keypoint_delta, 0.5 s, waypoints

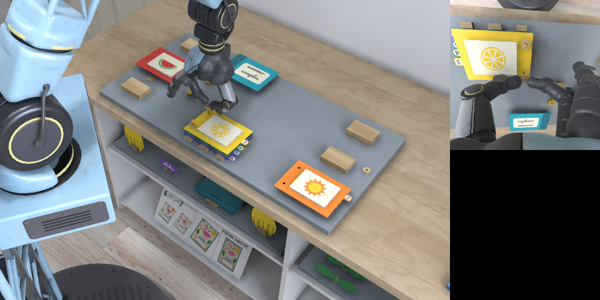R -45 905 1018, -6 100 2, -77 -6 64, 10, tips 0 -19 158, 30 100 174, 0 14 160, -30 100 174. Camera 973, 0 72 69, 100 0 0

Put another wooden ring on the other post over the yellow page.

R500508500492500507507501494t500503499i500500500m500495497r500500500
